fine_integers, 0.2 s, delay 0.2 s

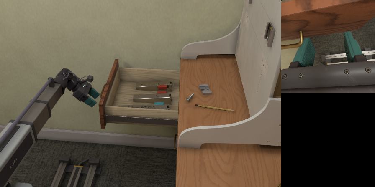R 699 -198 87, 0 -73 -68, -100 0 0, 60. Camera -577 -587 1051, 81 10 -58, 11 -99 -1
69857,-19755,8692,17376,-17383,7561,5989

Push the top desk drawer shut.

69831,-22164,8690,17378,-17385,7559,5989
